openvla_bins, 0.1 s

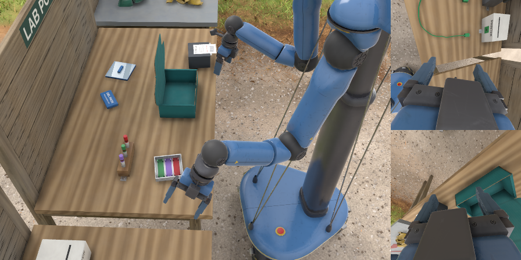R 122 -287 1825, -15 62 77, -52 61 -59, 94. L -40 232 1250, -42 75 51, -88 -47 -3, 94. Base. Camera 1346, -2 -67 -75

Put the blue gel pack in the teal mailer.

128 128 128 128 128 128 255 128 128 128 128 128 128 255 139 126 118
